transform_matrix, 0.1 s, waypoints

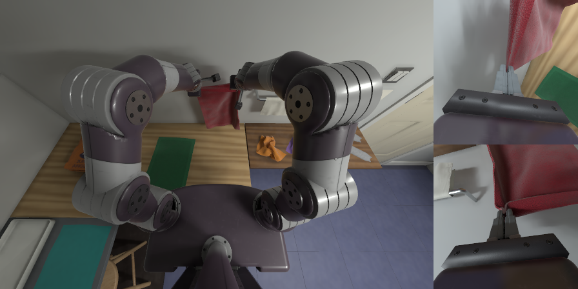R 566 -99 1217, 71 0 -70, 1 100 0, 7. L 565 88 1211, 70 0 -71, -71 0 -70, 4. Base. Head 0 60. Camera 11 0 1654, 50 0 -87, 0 -100 0
right matrix: -0.703 0.006 0.711 0.566 0.004 1.000 -0.005 -0.099 -0.711 -0.001 -0.703 1.217; gripper: 0.007
left matrix: 0.002 -0.711 0.703 0.565 -1.000 -0.002 0.000 0.088 0.002 -0.703 -0.711 1.211; gripper: 0.004
base: 0.000 0.000 0.000
head: 0.000 1.049

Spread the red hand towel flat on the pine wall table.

right matrix: -0.701 0.007 0.713 0.566 0.003 1.000 -0.008 -0.100 -0.713 -0.003 -0.701 1.217; gripper: 0.006
left matrix: 0.004 -0.714 0.700 0.565 -1.000 -0.002 0.003 0.088 -0.001 -0.700 -0.714 1.211; gripper: 0.000
base: -0.018 0.000 0.000
